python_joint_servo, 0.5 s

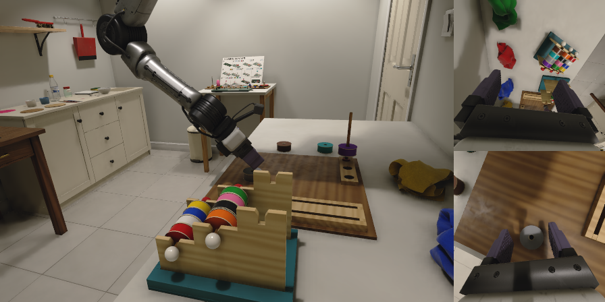R joints -18 53 -69 113 46 -36 104, -30 -165 74, -32 56 -76, 87 50 0, 65. L joints 56 15 -41 79 45 -115 39, 606 135 402, 0 0 -100, 0 -100 0, 94. Torso joints 586. Base. Camera 654 6 356, -88 -31 -35, -32 95 -6
right.servo_j([-0.322, 0.927, -1.196, 1.980, 0.807, -0.627, 1.821])
right.gripper.move(0.065)
left.servo_j([0.971, 0.257, -0.707, 1.387, 0.794, -2.010, 0.683])
left.gripper.move(0.094)
torso.move(0.586)
base.move(0.000, 0.000, 0.000)

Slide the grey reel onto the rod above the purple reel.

right.servo_j([-0.303, 0.894, -1.211, 1.908, 0.832, -0.608, 1.776])
